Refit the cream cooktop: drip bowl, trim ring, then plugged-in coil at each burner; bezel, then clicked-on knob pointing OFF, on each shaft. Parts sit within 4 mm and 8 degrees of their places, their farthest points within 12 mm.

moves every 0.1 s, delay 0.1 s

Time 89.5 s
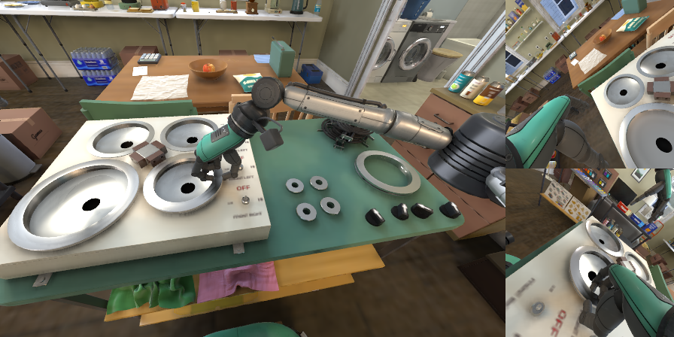C546 R482583320499600498402499481008t519530607i518561608m506545563r490543556l478542551e583540299 L387543313500600499518500402096t515512623i521394624m504394625r487393622l472396602e372532216 E490533

Rt500498500i500501500
Rt500497500i500501499
Rt500497500i500502499
Rt499494500i499506499m500500502r500499501l500499501
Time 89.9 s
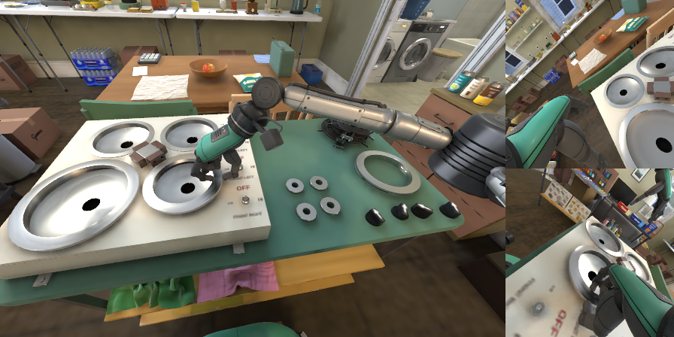C546 R482583320499600498402499481010t519528607i518563608m506545563r490543556l478542551e583540299 L387543313500600499518500402096t515512623i521394624m504394625r487393622l472396602e372532216 E490533

Ri499508500m500499506r500497503
Rm500498507r500498506l501498505
Rt499499500m500499507r500499504l501499504
R500499500m500500505r500500503
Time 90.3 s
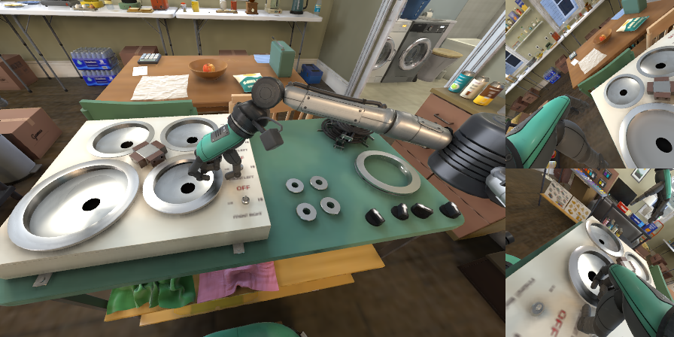C546 R482583320499600498402498481019t518523607i517571607m506543568r490540559l478540553e583540299 L387543313500600499518500402096t515512623i521394624m504394625r487393622l472396602e372532216 E490533

R500493500m500501504r500500502l501499503
R500484500r500500502
R501476500r500500502l500499503e501487501
R501471499r500500502
